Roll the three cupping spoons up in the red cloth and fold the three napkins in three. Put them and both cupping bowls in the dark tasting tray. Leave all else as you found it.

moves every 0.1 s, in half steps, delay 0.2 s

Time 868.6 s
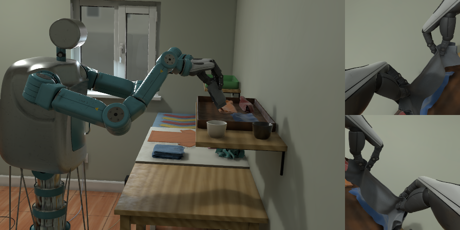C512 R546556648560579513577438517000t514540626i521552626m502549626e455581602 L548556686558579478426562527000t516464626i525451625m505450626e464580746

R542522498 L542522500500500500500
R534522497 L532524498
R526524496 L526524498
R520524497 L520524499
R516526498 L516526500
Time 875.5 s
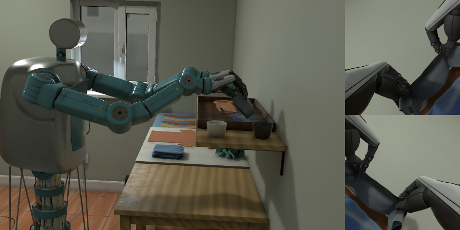C512 R569565646577563508563423507000t514540626i521552626m503549626e456582610 L571565685575563481439577516000t515463625i525452625m505450626e465581736

R508498499 L508498499500500498500
L502500500
R500500500
hold
hold
hold
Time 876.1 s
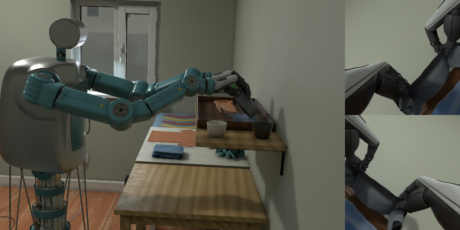C512 R571564646578562508562422507000t514540626i521552626m503549626e457580612 L574565684576562481440578515000t515463625i525452625m505450626e465579734

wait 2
R502504502 L503504504
R503508504 L503508506
R503512508 L503512508
R503514508 L503514508
R503516508 L503516508
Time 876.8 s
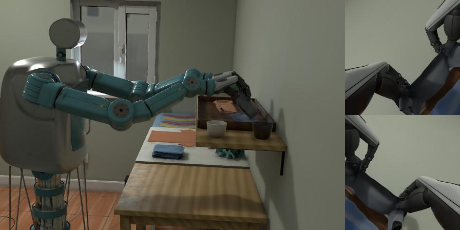C512 R572566646578562508562422507000t514540626i521552626m503549626e457580612 L574566685576562481440578515000t515463625i525452625m505450626e465580734

R503516506 L503516508
R500516502 L501516504i495514494
R498516500 L498516502
R494516499 L494516501i496515493
R492514497 L492514499
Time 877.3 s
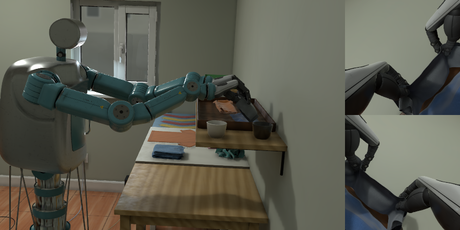C512 R572570648578562508562422507000t514540626i521552626m503549626e457581614 L575570686576562480440578515000t514463625i521450625m505450626e464582735

R487512496 L488514498i499516493
R485514496 L486512498
R485510496 L486510498
R485510496 L486510498
R485508496e494514483 L485510496500500502500
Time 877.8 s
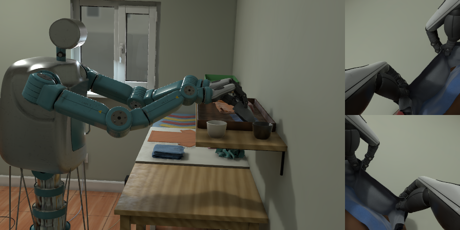C512 R569573647578562508562422507000t514540626i521552626m503549626e455586612 L572573686576562481440579515000t513463625i521450625m505450626e463586736

R483510494500500502500 L483510496
R483508496501500504500 L483508496500500502500
R486508498 L486508498501500504500
R486510498499500504500 L486508500
R488508498 L486508500503500504500
